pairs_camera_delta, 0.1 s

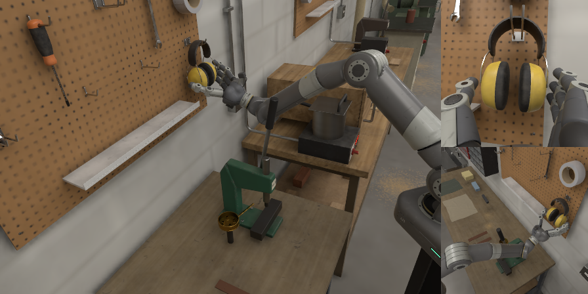R -61 -274 1283, -85 -50 14, 43 -53 73, 150, tips 0 -88 176, 30 86 178, 0 85 178, -30 86 178. Camera 1007, -9 -83 -55

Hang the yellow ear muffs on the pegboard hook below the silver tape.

position x=+21 y=+4 z=-12 grip=+2 thumb thumb_x=+0 thumb_y=-5 thumb_z=+0 index index_x=+0 index_y=+5 index_z=+0 middle middle_x=+0 middle_y=+5 middle_z=+0 ring ring_x=+0 ring_y=+5 ring_z=+0
